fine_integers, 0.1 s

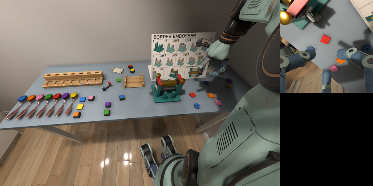R 320 -264 188, -2 2 -100, 3 -100 -2, 42, tips 0 -29 147, 25 14 147, -25 15 147. Base. Camera 76 185 507, 57 -20 -80, -34 -94 0
32025,-26354,18836,-31235,-511,260,4236,0,-2938,14672,2546,1434,14660,-2498,1461,14668,0,0,0

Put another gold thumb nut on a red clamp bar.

31521,-29881,18825,-30705,-6080,164,4216,0,-2945,14669,2538,1438,14666,-2530,1515,14671,7,17,0
